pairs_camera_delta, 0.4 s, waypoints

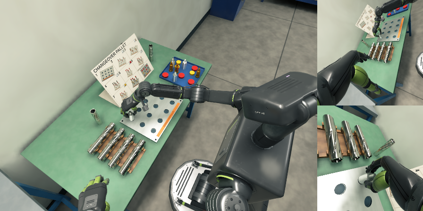R -170 54 1046, 0 55 83, -97 19 -13, 23, tips 15 25 124, 24 62 125, 7 65 125, -10 42 56, -22 42 51. L -168 306 566, 0 55 84, 25 81 -53, 96, tips 15 12 123, 21 -106 124, 4 -106 125, -13 -107 122, -28 -104 102. Base. Camera 977, 0 -56 -83

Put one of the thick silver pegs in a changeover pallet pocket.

R: position x=+0 y=+5 z=+8 grip=-15 thumb thumb_x=+4 thumb_y=+24 thumb_z=-8 index index_x=-2 index_y=-12 index_z=-4 middle middle_x=-1 middle_y=-12 middle_z=-5 ring ring_x=+0 ring_y=+0 ring_z=+0 little little_x=+0 little_y=+0 little_z=+0 | L: position x=+0 y=+0 z=+0 rotation rx=-0.1 ry=+0.0 rz=+0.0 | base forward=+0 left=+0 turn_left=+0.0
